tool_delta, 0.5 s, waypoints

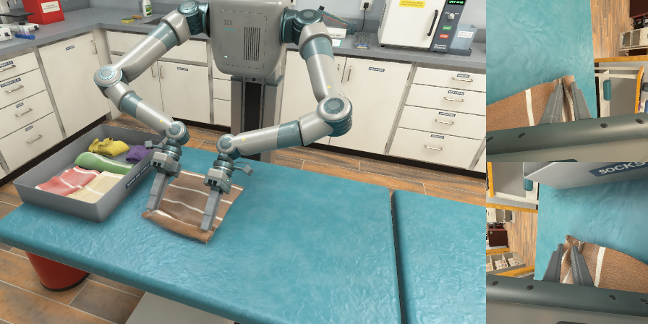R -273 695 764, -25 64 -73, 20 77 61, 18. L -92 695 678, -24 64 -73, -20 -77 -61, 18. Base. Camera 724, 1 56 83, 100 -3 0

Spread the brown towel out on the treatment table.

R500513476492500500501 L499486475507500500500 B500500500
